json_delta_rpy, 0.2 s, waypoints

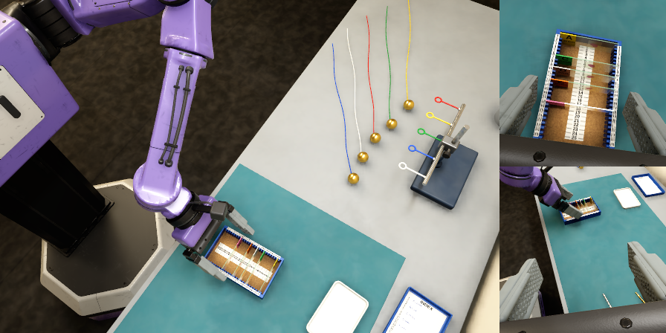R 478 -234 1065, 27 79 -54, 96 -22 16, 94. L 557 102 846, 66 3 -75, 4 -100 0, 94. Camera 720 -37 1603, -28 37 -89, 84 55 -3

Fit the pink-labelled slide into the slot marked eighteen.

{"right": {"position": {"x": -0.1, "y": 0.3, "z": 0.2}}, "left": {"position": {"x": -8.9, "y": -0.3, "z": 39.4}, "rotation": {"roll": 0.0, "pitch": 0.1, "yaw": 0.0}}}
